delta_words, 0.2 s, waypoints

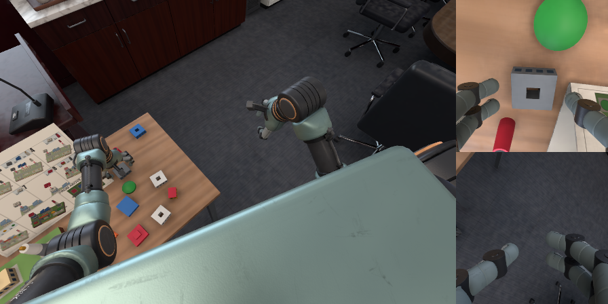R 105 526 381, -17 89 42, 17 -39 90, 27, tips 0 -23 145, 12 22 146, -12 22 146. L -440 778 329, -12 99 12, -68 0 -74, 67, tips 0 43 145, 12 -41 146, -12 -41 146. Base. Camera 830, 0 89 46, 100 0 0

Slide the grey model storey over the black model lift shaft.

R right 0 tipaway 0 close 1t500500500i500499500m500500500 L left 2 down 13 tipaway 0 close 20t500490500i500507500m500507500 B500500500
